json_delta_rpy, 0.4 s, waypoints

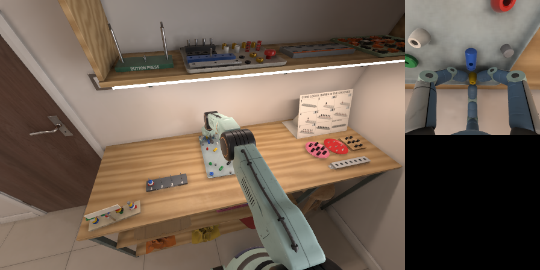R 770 47 11, 32 2 -95, 42 89 16, 20, tips 0 -18 133, 15 9 133, -15 9 132. Base. Camera 49 197 774, 70 -11 -71, -16 -99 0

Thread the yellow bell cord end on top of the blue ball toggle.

{"arm": {"position": {"x": -0.4, "y": 0.0, "z": -0.2}, "rotation": {"roll": 0.5, "pitch": -0.1, "yaw": -0.5}, "grip": 0.08, "thumb": {"thumb_x": 0.0, "thumb_y": 5.0, "thumb_z": 0.0}, "index": {"index_x": -4.0, "index_y": -2.0, "index_z": 0.0}, "middle": {"middle_x": 4.0, "middle_y": -2.0, "middle_z": 0.0}}, "base": {"forward": -0.1, "left": -0.1, "turn_left": 0.0}}
